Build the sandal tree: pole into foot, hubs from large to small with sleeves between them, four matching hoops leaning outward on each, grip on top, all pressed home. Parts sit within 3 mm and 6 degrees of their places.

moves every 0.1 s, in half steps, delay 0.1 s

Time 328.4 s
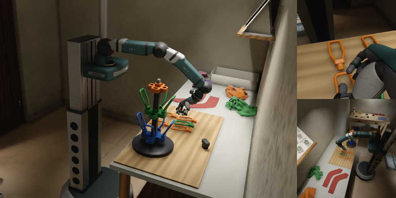C522 R564691656474585454440523576014t517526607i517568608m506543574e525591672

R484554572537438506500
R485558566535442504500
R488554554528454503500
R492544535520468502500
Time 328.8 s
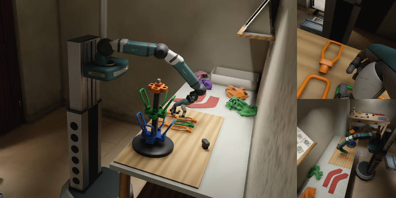C522 R561704672489594469411504545014t517526607i517568608m506543574e526598682

R496530517512484501500
R498514504504494500500
hold
hold
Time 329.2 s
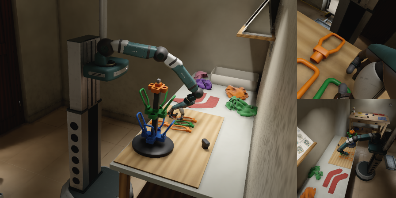C522 R560709676491596475406500534014t517526607i517568608m506543574e526601683

hold
hold
R502498498
hold
hold
